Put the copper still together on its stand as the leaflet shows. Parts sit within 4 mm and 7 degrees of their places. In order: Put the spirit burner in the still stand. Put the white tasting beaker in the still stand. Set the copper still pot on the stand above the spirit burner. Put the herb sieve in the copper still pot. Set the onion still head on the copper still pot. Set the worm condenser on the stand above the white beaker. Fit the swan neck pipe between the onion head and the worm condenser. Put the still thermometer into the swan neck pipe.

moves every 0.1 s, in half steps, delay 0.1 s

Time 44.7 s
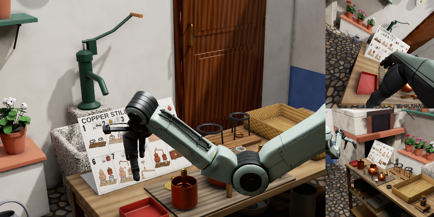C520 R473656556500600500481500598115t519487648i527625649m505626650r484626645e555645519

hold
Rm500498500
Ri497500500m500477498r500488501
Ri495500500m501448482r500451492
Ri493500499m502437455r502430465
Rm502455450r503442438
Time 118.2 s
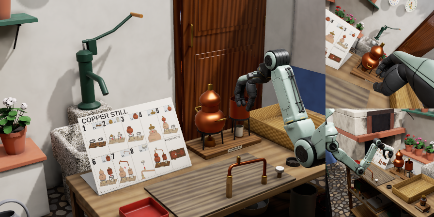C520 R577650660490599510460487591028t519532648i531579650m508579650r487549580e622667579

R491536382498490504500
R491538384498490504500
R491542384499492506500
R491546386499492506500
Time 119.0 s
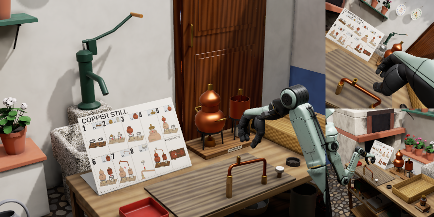C520 R573668614482598510450482585028t519532648i531579650m508579650r487549580e638684540

R499524486
R500510496498498500500
hold
hold
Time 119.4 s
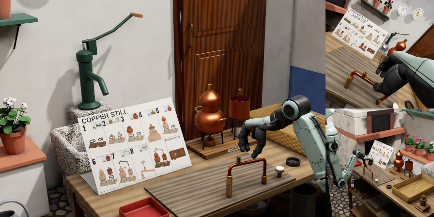C520 R573673611481598509450483585028t519532648i531579650m508579650r487549580e640685537

hold
hold
R498502500
hold
hold
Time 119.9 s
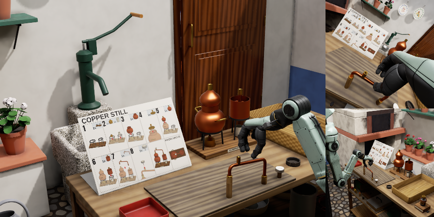C520 R573673611481598508450483585028t519532648i531579650m508579650r487549580e640685537

hold
R502512502
R502524502500500502500
R502530500
R502532500t500501500i500499500m500499500
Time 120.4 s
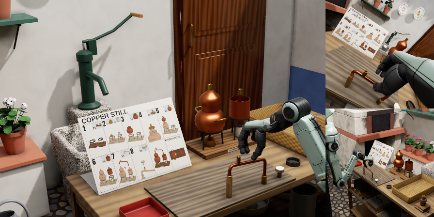C520 R573676611481598508450483585028t519532648i531579650m508579650r487549580e642685534

R500532500t500504500i500496500m500496500
R500526500
R500514500t500502500i500499500m500499500
Rt501509498i499496499m500496499r500500498
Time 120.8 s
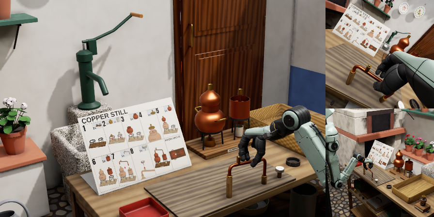C520 R573682611481598508450483585021t520536648i531576650m508576650r487549580e645685530

Rt500501500i500499500m500499500r500499500
Rt500503499i500498499m500498499r500500499
Rt499496501i501501501m500500501r500500501
Rt499501501i500498501m500497501
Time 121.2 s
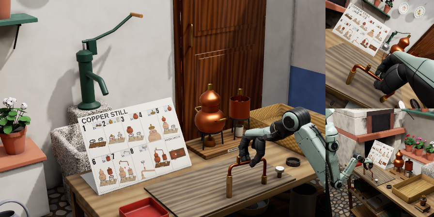C520 R573683611481598509450483585016t520539648i531574649m508574649r487548579e645685530

Rm500497501
Rt500504500i500495500m500495500
Rt500505500i500494500m500495500
Ri500494500m500494500
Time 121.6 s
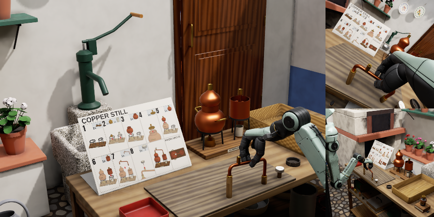C520 R573683611481598509450483585010t519541649i531570650m508570650r487548579e645685530

Rt500502499i500498499m500498499
Rt501512496i499494498m500494497r500500498
Rt503523491i498490495m499490494r500500496
Rt503528489i497487495m499487493
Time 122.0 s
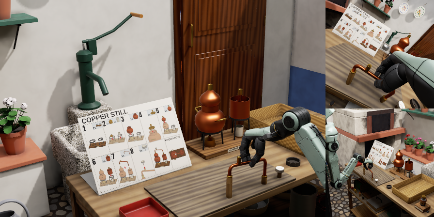C520 R573683611481598508450483585007t519542648i531568650m508568650r487549577e645685530

R500492500r500500496
R500484500r500500497
R500478500i498487495r500500497
R500474500r500501497
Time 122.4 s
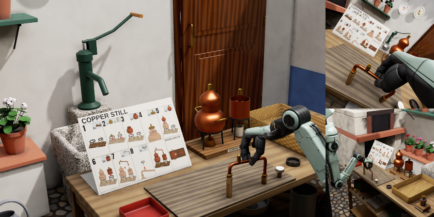C520 R573680611481598509450483585006t519543648i530568650m508568650r487549573e644685532

R500468500
R500466500r500501497
R500468500
R500474500r500501497
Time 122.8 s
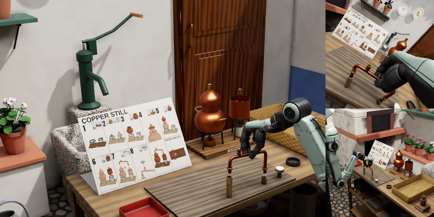C520 R573673611481598509450482585006t519543648i531568650m509568650r487550569e640685536

R500486500
hold
hold
R501492510
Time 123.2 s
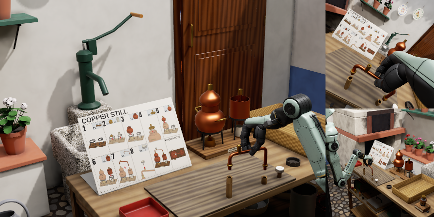C520 R573671611481598509450483585006t519543648i531568650m509568650r487551568e639684537

R498484524
R497472549
R495460569500502500500
R494448587
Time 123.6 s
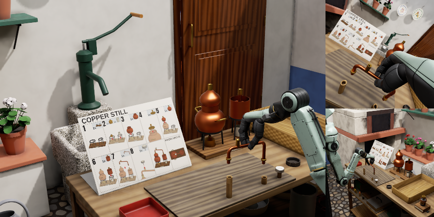C520 R572666621481598508450483585006t519543648i531568650m509568650r487551568e633682548

R493442599
R494438605500500500500
R494438605
R494438605
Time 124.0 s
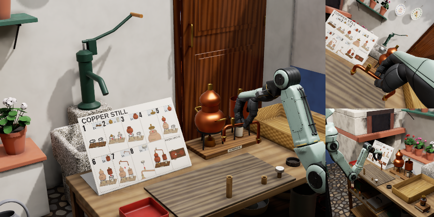C520 R571653644481598508450484585006t519543648i531568650m509568650r487551568e624672572

R494440605
R492440605
R492442605
R492442607
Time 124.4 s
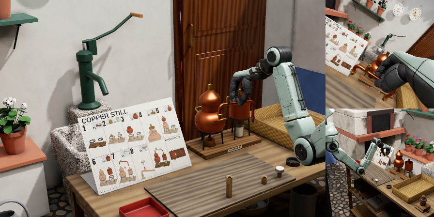C520 R569640667481598507450484585006t519543648i531568650m509568650r487551568e620657592

R492444607
R492446609502502502500
R492450609
R494454603
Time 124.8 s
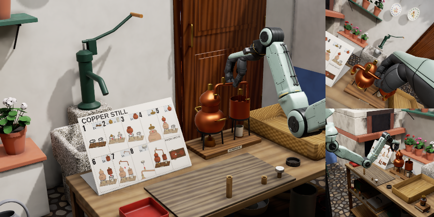C520 R568628691481598507450484585006t519543648i531568650m509568650r487551568e618639608

R493458599
R493468591
R492480585
R494496563
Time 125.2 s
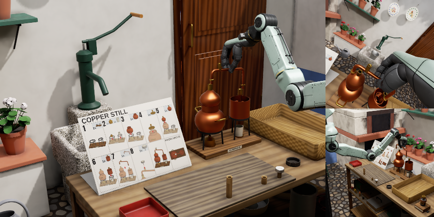C520 R566621712481598507450485585006t519543648i531568650m509568650r487551568e618620618

R497510536
R500516516502502500500
R498508504
hold
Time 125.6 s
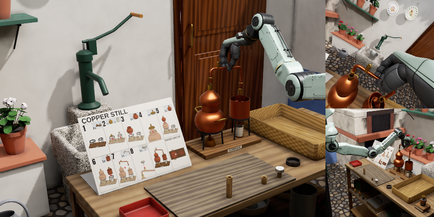C520 R566623717481598507451484586006t519543648i531568650m509568650r487551568e618616619

hold
R500502500
R500508500502500502500
R498514500
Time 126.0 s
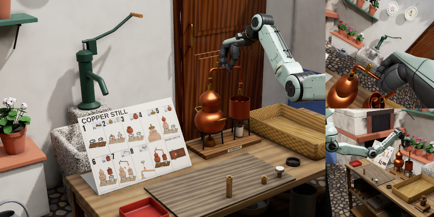C520 R566624717481598508451483585006t519543648i531568650m509568650r487551568e618618619

R498520500
R500522498
R500522498
R500518500
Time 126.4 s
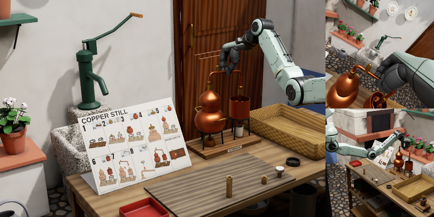C520 R566628717480598509451483585006t519543648i531568650m509568650r487551568e619621618

R500510500
hold
hold
hold
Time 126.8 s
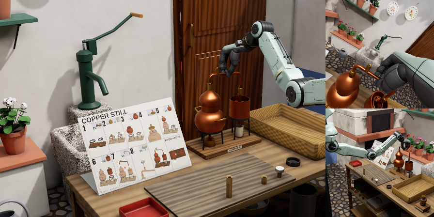C520 R566629717480598509451483585006t519543648i531568650m509568650r487551568e619622617

Rt502514496i499494498m499493497r500501500
R500500502t501500500i500499500m500499500r500500499
Rt500499500i500501500m500501500r500499500
Rr500499500
Rt500500499i500501500m500501500
Ri500501500m500501500
Rt500496500i500505500m500505500r500500501
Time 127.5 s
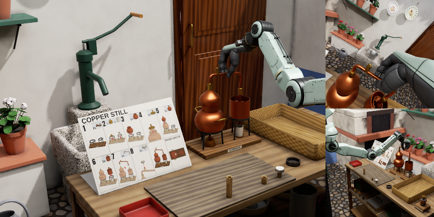C520 R566629717480598509451483585011t519540648i531570650m509570650r487550567e619621617

Rt500494501i500506500m500506500r500499506
Rt500495501r500498509
Rt500499500r500499509
Rt500501500
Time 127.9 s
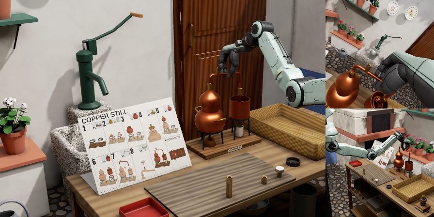C520 R566629717480598509451483585022t519535649i531576650m509576650r487548575e619621617

R500498500t501500500i500501500m500501500r500500503
R500486500t500499500i500502500m500502500r500500502
R500472498
R505452489
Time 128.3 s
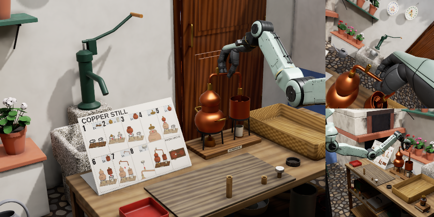C520 R566627717480598509451483585023t520535649i531577650m509577650r487548579e618620618

R512442477t500499500i500501500m500501500
R524470456498500498500t500495500i500504500m500504500
R534510434t500492500i500508500m500508500
R541534422498498496500t500490500i500510500m500510500
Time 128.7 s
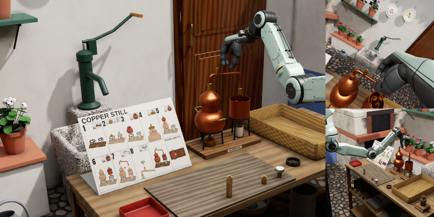C520 R569620710481598508451483586029t519532649i531580650m509580650r487549580e620625616

R544548413495498494500t500492500i500508500
R545560405495498492500
R545566403495500492500
R545568405493500493500
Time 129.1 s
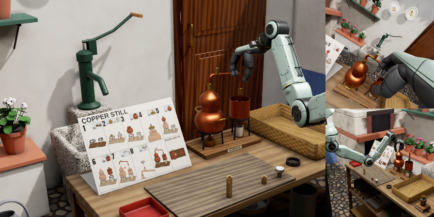C520 R579630691485598508450485585047t519523649i531590650m509589650r487549580e624644605

R545570407493498493500
R543572407493498493500
R544576409493500493500
R542578412495500492500
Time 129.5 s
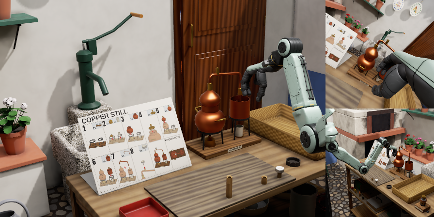C520 R589645670489599505449490586048t519523649i531590650m509589650r487549580e630661591

R542580412495498492500
R540582414493498493500
R538584416493500493500
R537588420495500492500
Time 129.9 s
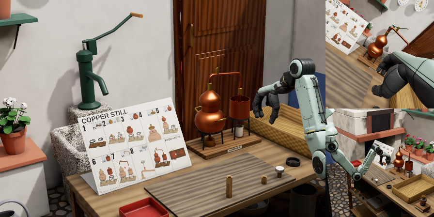C520 R598662651494600503449494586048t519523649i531590650m509589650r487549580e636675571

R535592424495498492500
R530592433495498494500
R523588448497500494500
R517574464
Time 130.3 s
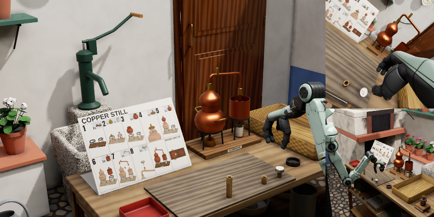C520 R605682636498600500448499586048t519523649i531590650m509589650r487549580e642683547

R508552481498500498500
R503530492
R500512498
hold
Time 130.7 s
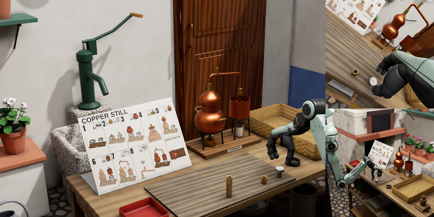C520 R607692632500600500448500586048t519523649i531590650m509589650r487549580e644684540

R500500500
hold
R500504500
R500514502500502500500
R500526502500504498500
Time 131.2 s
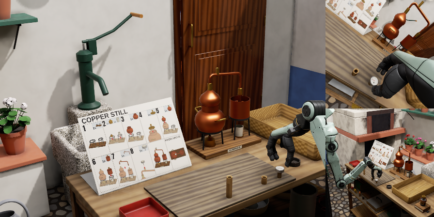C520 R607694632500600500449500586048t519523649i531590650m509589650r487549580e644684540

R500534502
R500534500t500504500i500496500m500496500
R500530500t500506500i500494500m500494500
R500522500i500494500
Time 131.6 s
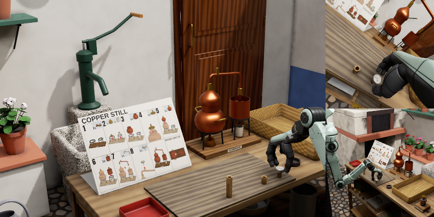C520 R607701632501600499450501587041t519526649i531586650m509586650r487549580e645685536

R500512500t500504499i500498499m499498499
Rt500499500i500499500
Rt500499500i500499500m500499500
Rt500503500i500497500m500497500r500500499
Rt500501500i500498500m500499500r500500501
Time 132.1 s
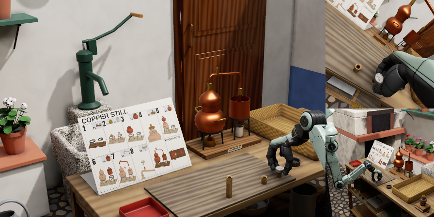C520 R607702632501600499450501587036t519528648i531583650m508583650r487549580e645685535

Rt500504500i500496500m500496500r500500501
Rt500503500i500496500m500496500
Rt500503500i500495500m500496500
Rt500499500i500499500m501500500
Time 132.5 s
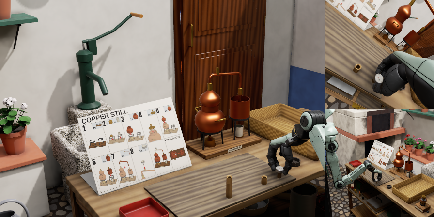C520 R607702632501600499450501587029t520531648i531579650m508579650r487549580e645685535

Rt500504499i499499499m500499499r500500499
Rt501508499i499497499m500497499r500500496
R500496498t501510498i499496499m499496499
R500490500r500500496
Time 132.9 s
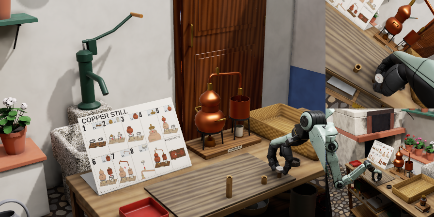C520 R607702632501600499450501587028t520532648i531579650m508579650r487549578e645685535

R500484500t501509498i499494499m500494498r500500497
R500478500r500500497
R500474500t500509498r500500497
R500468500r500501497
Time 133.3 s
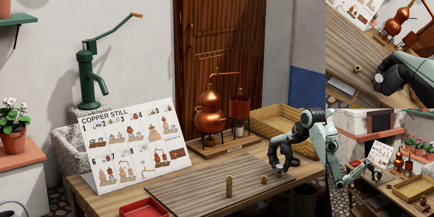C520 R607698632500600500450501587027t520533648i531578650m508578650r487549574e645685538

R500466500
R500470500t501509498r500501497
R500480500
R500488500r500501497
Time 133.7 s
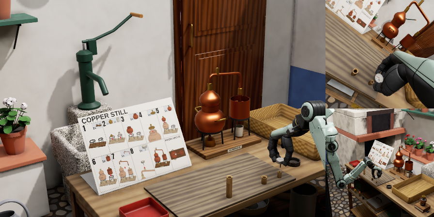C520 R607692632501600500450501587027t519533648i531578650m508578650r487550570e644684541

R500496500
hold
hold
R495490507
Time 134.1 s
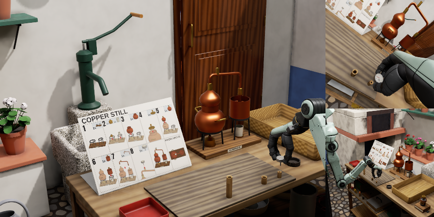C520 R607691632501600499450501587027t519533648i531578650m508578650r487551568e644684542

R489478515
R481462530
R472444545
R463428558500502502500
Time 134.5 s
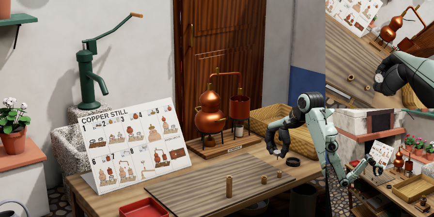C520 R603683638501600500450501587027t519533648i531578650m508578650r487551568e640682553

R458418564
R454414567
R454412569
R454412569
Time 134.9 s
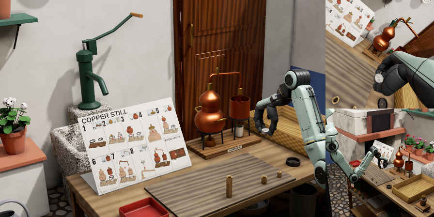C520 R593664653500600499451501587027t519533648i531578650m508578650r487551568e631671576

R454412569
R454414569502500502500
R454416569
R452416569
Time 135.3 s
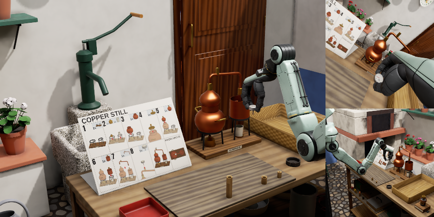C520 R583645668500600499451501587027t519533648i531578650m508578650r487551568e622655595

R453416571
R453416573
R453418573
R451420573
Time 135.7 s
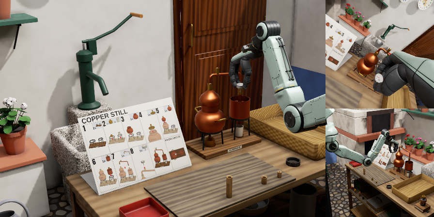C520 R572627684500600499451501587027t519533648i531578650m508578650r487551568e613634609

R451424573502502504500
R455434571
R460446564
R462458560
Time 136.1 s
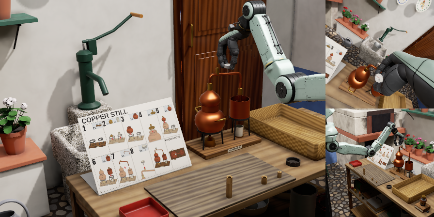C520 R562612699499600498451501587027t519533648i531578650m508578650r487551568e608611617

R463472556
R467486551
R477504536
R488520519
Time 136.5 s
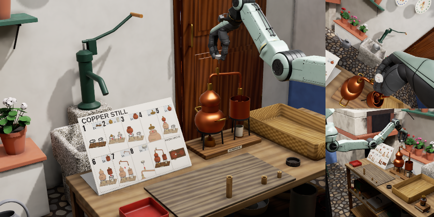C520 R555608710499600499451501587027t519533648i531578650m508578650r487551568e605595620

R497522506
hold
hold
hold
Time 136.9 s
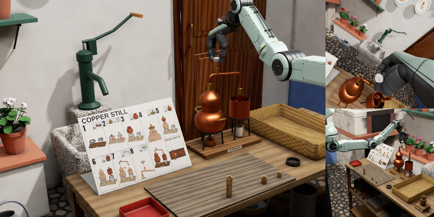C520 R555611711498600500451499587027t519533648i531578650m508578650r487551568e605598619

R502504500500502500500
R502512500500504498500
R500518500500504498500
R500520500500504498500
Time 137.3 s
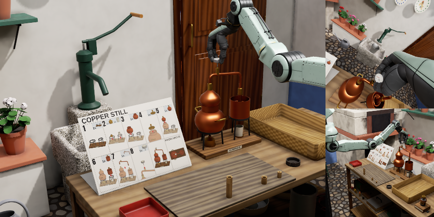C520 R555613711499600500453500588027t519533648i531578650m508578650r487551568e605599619

R502520500
R502518500
R502514500
R500512500
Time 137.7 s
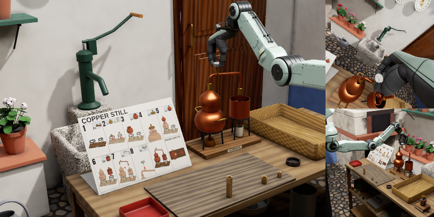C520 R555617711499600500454500589027t519533648i531578650m508578650r487551568e605602618

R500508500
hold
hold
hold
Rt501505499i500497499m500498499
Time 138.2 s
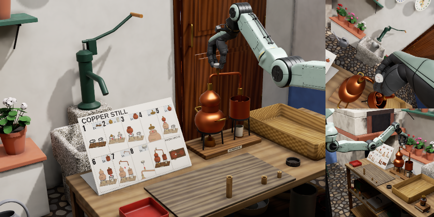C520 R555618710499600500454500589027t519532648i531578650m508578649r487551568e605603618

R500502502t500501500i500501500m500500501
Rt500499500m500501500
hold
Rt500499500i500501500m500501499
Rt500499500i500502500m500502500
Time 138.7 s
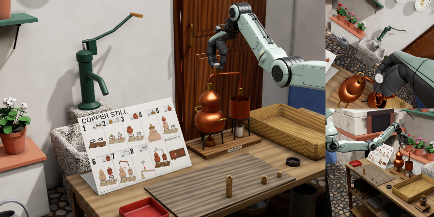C520 R555618711500600499454500589030t519531649i531580650m508579649r487551568e605602618

Rt500495500i500505500m500505500r500500501
Rt500495500i500506500m500506500r500498506
Rr500499506
Rt500499500r500499507
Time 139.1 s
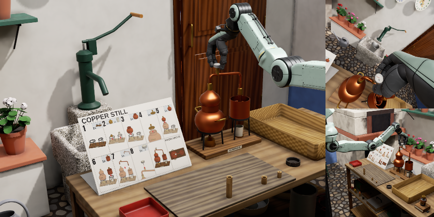C520 R555618711499600500454500589041t519526648i531586650m508585649r487549573e605602618

Rr500499506
R500496500t501499500i500501500m500502500r500499505
R500488500t501496500i500505500m500505500
R500476498
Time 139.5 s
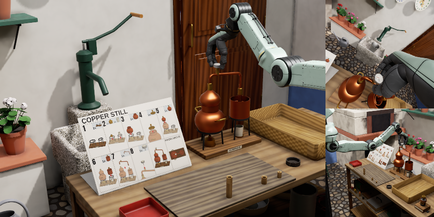C520 R555617711499600500454500589047t520524648i531589650m508589649r487548579e605602618

R500454498t500497500i500503500
R500432498
R502416498t500496500i500503500m500504500
R502412498t500493500i500507500m500507500
